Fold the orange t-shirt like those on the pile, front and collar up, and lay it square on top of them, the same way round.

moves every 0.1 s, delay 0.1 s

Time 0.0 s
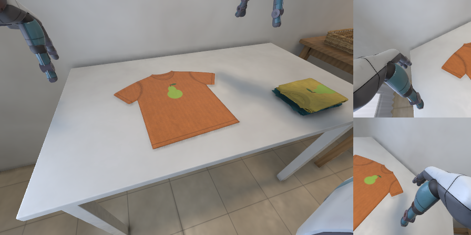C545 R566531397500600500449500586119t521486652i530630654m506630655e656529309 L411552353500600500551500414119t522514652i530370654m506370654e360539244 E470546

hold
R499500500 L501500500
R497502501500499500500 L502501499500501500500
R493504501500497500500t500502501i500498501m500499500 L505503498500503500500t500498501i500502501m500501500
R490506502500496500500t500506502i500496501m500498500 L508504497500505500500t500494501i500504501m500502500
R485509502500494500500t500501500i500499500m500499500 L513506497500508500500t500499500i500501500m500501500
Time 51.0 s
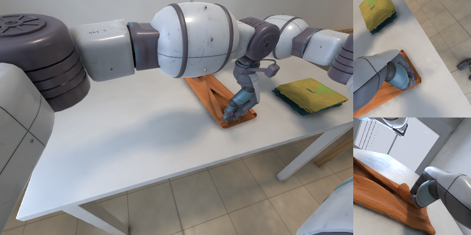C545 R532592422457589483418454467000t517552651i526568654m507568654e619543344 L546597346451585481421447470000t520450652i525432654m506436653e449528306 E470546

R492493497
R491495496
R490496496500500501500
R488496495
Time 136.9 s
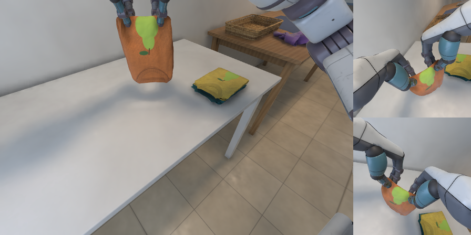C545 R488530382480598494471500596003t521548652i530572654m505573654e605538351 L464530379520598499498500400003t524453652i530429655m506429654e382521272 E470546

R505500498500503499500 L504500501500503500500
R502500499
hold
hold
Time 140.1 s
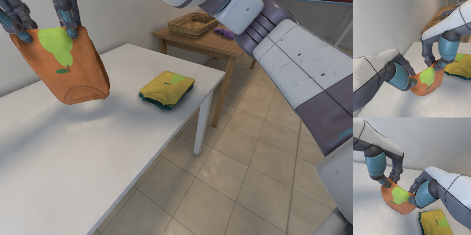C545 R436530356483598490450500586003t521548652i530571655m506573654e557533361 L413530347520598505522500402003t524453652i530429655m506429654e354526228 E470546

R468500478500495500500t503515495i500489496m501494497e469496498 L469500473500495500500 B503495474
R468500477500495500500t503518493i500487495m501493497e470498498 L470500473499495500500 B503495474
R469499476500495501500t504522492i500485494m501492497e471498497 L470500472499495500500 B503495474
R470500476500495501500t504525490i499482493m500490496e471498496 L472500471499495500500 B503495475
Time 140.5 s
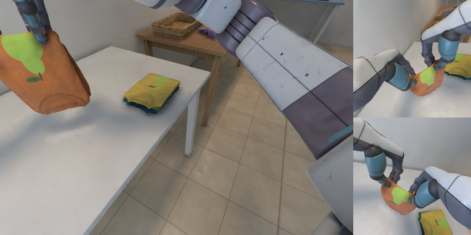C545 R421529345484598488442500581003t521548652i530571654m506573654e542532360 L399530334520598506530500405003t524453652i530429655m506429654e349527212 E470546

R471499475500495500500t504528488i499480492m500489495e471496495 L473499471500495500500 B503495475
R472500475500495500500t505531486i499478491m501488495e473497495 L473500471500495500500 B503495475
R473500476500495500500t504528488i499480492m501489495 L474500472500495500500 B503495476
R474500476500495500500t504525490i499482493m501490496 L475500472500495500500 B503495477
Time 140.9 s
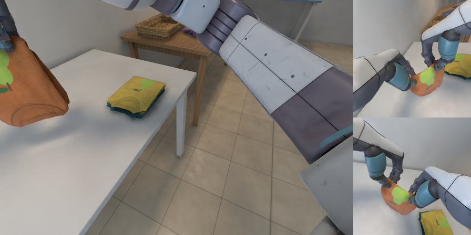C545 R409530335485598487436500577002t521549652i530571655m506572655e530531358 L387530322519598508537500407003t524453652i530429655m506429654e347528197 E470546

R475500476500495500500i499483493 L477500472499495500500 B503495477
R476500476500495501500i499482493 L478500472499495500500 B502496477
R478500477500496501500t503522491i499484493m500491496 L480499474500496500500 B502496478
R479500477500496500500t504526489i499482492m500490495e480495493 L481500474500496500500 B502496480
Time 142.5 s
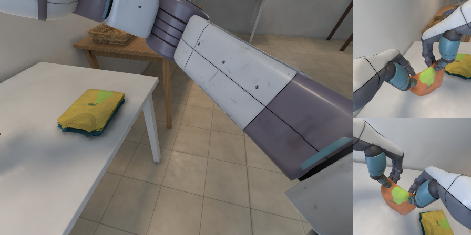C545 R381531304487598484422500563003t521548653i530572655m505572655e500528346 L362532287518598511554500416003t524453652i530429655m506429654e350532158 E470546

R497500495 L497500495500499500500 B501499496
R498500497
hold
R500500500
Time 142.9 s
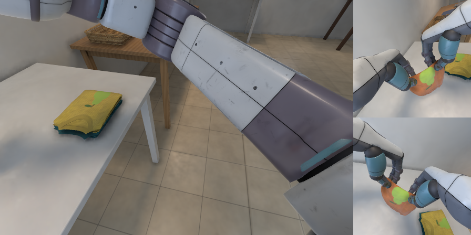C545 R379531302487598484422500562003t521548653i530571655m505572655e499528345 L361532285518598512555500417003t524453652i530429655m506429654e350532156 E470546

hold
hold
hold
E502499
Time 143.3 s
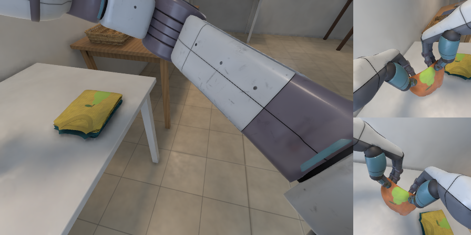C545 R379531302487598484422500562003t521548653i530571655m505572655e499528346 L361532285518598512555500417003t524453652i530429655m506429654e350532156 E470546

E519495
E548487
E582478
E607471
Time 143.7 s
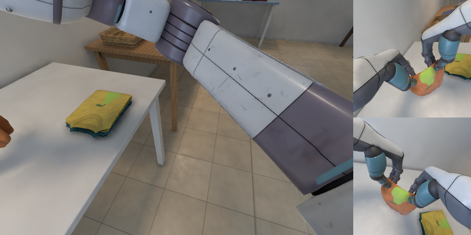C544 R387531314486598485429500570003t521548653i530571655m505572655e510528345 L368532299519598510546500411003t524453652i530429655m506429654e343533172 E476544

E614469
E600473
E568481
hold
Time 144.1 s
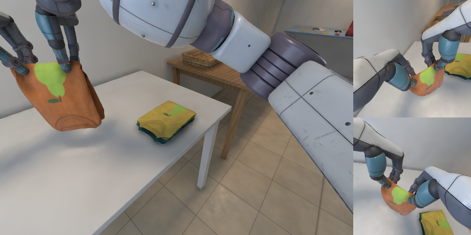C538 R429533351481598492462500592003t521548653i530571655m505572655e554530331 L405534345521598502508500400003t524453652i530429655m506429654e333535237 E499538

hold
hold
hold
hold
hold
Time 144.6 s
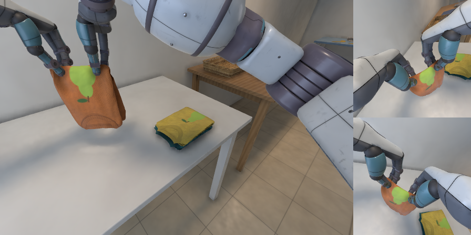C535 R445534359480598495474500597003t521548653i530571655m505572655e567531324 L420535356521598499495500400003t524453652i530429655m506429654e335535258 E506536

hold
R501500499500501500500 L501500500500501500500
R503500498 L503500500
R505500497500503500500 L505500500500503500500
R508500496500504500500 L508500499500504500500
R511500494500506500500e513488497 L510500499500506500500
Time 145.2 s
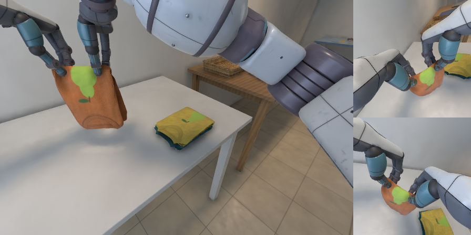C535 R446534358480598495476500597003t521548653i530571655m505572655e567531323 L422535356521598499493500400003t524453652i530429655m506429654e335536259 E506536

R514500492500508500500e518479495 L513499500500508500500
R517499490500509500500t503516494i500488495m501493497e517481495 L517499500500510500500
R519500489500510500500t503515495i500488496e517480494 L519500500500510500500
R520501491500511500500t502514495i499489496m501494497e520475492 L520501500500511500500
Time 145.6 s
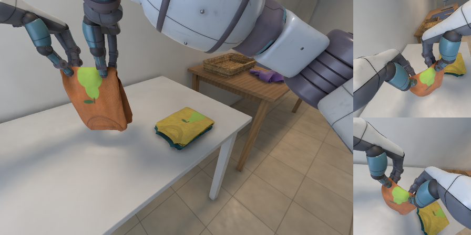C535 R452534355479598498488500599003t521548652i530571655m505572655e573525322 L428535356520598496481500402003t524453652i530429655m506429654e337536263 E506536

R520500490500511500500t503516494i499488495m501493497 L521500501500512500500
R521501490499512499500t503519493i499486495m500492497 L522500501500512500500t499485495i500512496
R521501491499512499500t503514495i500489496m500494497e515473490 L522501502500512500500t499481493i500514495m500506498
R520501492499512500500e515473490 L522501503500512500500t499482494i500513495m500505498
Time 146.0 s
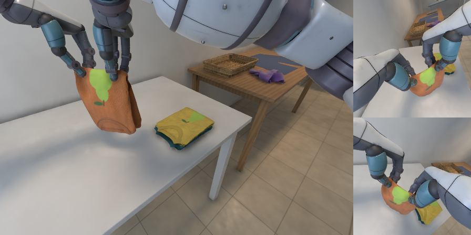C535 R460535351479598501503499600003t520548652i530571655m506573655e580519320 L436536356519598493467500406003t524453652i530429655m506429654e340536269 E506536

R520500491500512500500t503516495i499488496m501493497e513482492 L522500502500512499500t499481493i499514495m500506498
R520501492500511500500t503515495i499489496e510486493 L522499502500512499500t499485495i499512496m500505498
R519501493500511499500t503514495e512478490 L522501503500511500500t499481493i499515495m501506498
R519500495499511499500e510478490 L523500504500511500500t500477491i500517493m501507497
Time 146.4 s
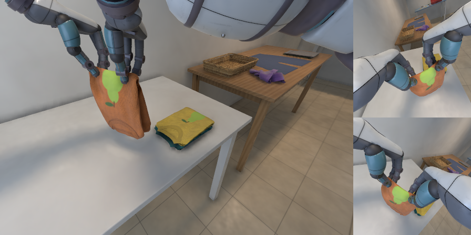C535 R469535348479598505522500598003t520548653i530571655m506573655e586510316 L446536357518598489449500414003t525452653i530429655m505430654e344537276 E506536

R519501494499510499500t503516495i499488496m500493497e510480490 L523501503500510500500t499478492
R519502495499510499500t503514495i499489496e512477488 L523501504500510500500t499477491
R519501496500510500500e510481489 L523502504500510500500t499474489i499519492m500508496
R519501497500510500500t503516494i499488495 L524502505500510500500t500471487i498521491m500509496
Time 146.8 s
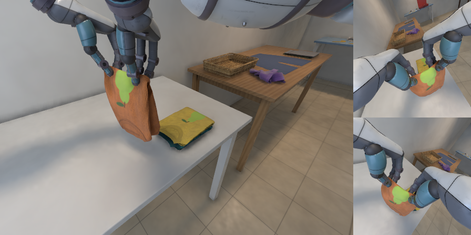C535 R476536346480598507535500594003t520548653i530571655m506573655e591501311 L455536358516598487438500421002t526452653i531429655m506430654e349537285 E506536

R519503498500510499500t503515495i499489496 L524502506500510500500t500468485i498523490m501510495
R519503499500510499500t503514495e507488492 L524502507500510500500
R517503499499510499500e508480488 L522503506500510500500i500524490e516500517
R515501499500509499500t504516495i500488496e508483490 L519502505500509499500
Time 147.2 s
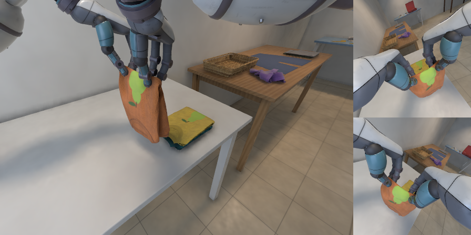C535 R484536345482598510548500588003t520548652i529571655m506573655e595497308 L465537360514598485427500431002t525452653i529429655m506431654e356538294 E506536

R513501499500507500500t504520493i500486495m500492497e505494495 L516501504500507499500
R511501500500506500500t504523491i500484493m500491496e505498497 L513501505500505500500
R509502501499505499500t505526489i499481492m500489495 L511502505500504500500
R506501500t505529487i499479491m501488494 L507501503500503500500
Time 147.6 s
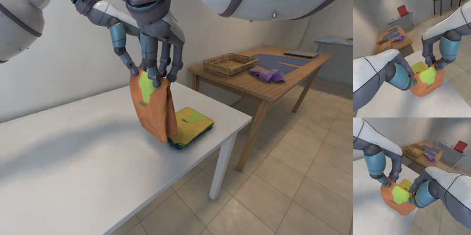C535 R490537345483598512558500581002t519549652i531571655m506573655e597493305 L472538362512598483420500441001t524452653i525429655m507431653e362538300 E506536

R502500499500502500500t506532486i499477490m501487494 L503500501
R501500499 L500499501
R500500499500500500500
Ri493479491
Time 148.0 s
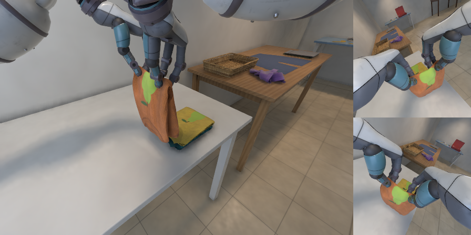C535 R491537345483598513560500580002t522549653i536569654m506573655e598493305 L474538363512598483418500442001t524452653i525429655m507431653e364539302 E506536

Rt504532485m501486494 L500500500500500500500
hold
Ri498477490
Rt506532485 L499499501
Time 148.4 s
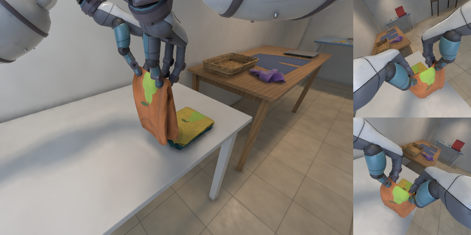C535 R491537345483598512560500580002t520549652i530571655m506572655e598493305 L474538363512598483418500443001t524452653i525429655m507431653e364539302 E506536

hold
hold
hold
hold
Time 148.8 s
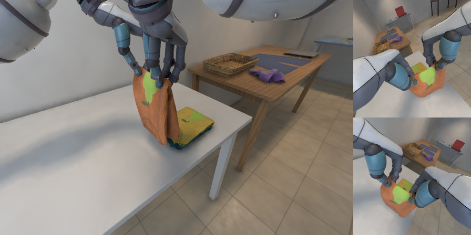C535 R491537345483598512560500580002t519549652i527571655m506572655e598493305 L474538363512598483418500443001t524452653i525429655m507431653e364539302 E506536

hold
hold
hold
hold
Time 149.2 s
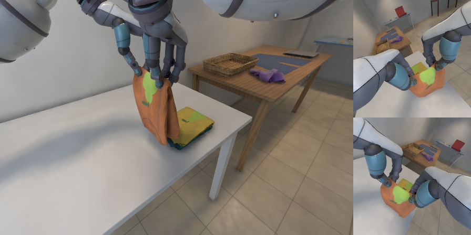C535 R491537345483598512560500580002t519549652i527571655m506572655e598493305 L474538363512598483418500443001t524452653i525429655m507431653e364539302 E506536

hold
hold
hold
hold
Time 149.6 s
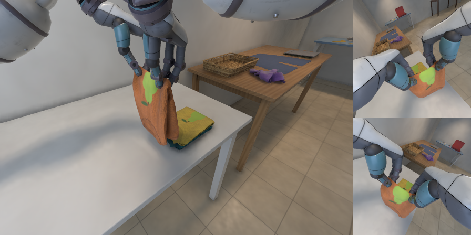C535 R491537345483598512560500580002t519549652i527571655m506572655e598493305 L474538363512598483418500443001t524452653i525429655m507431653e364539302 E506536

hold
hold
hold
hold
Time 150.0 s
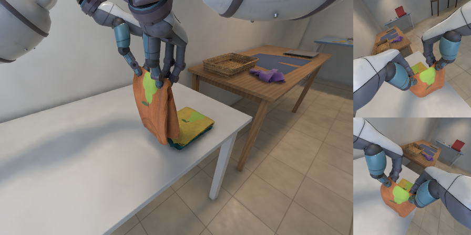C535 R491537345483598512560500580002t519549652i527571655m506572655e598493305 L474538363512598483418500443001t524452653i525429655m507431653e364539302 E506536

hold
hold
R500501499 L499501501
R500502500 L499502501
R500505500 L499505501
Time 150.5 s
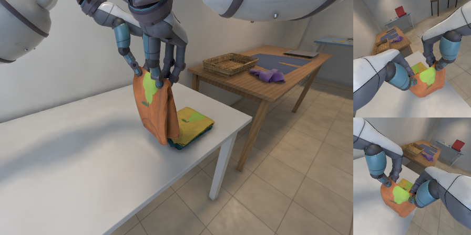C535 R491537345483598512560500580002t519549652i527571655m506572655e598493305 L474538363512598483418500443001t524452653i525429655m507431653e364539302 E506536

R501508501 L500507501
R502510501 L501510502
R502512502 L502511503
R503512503 L503512504
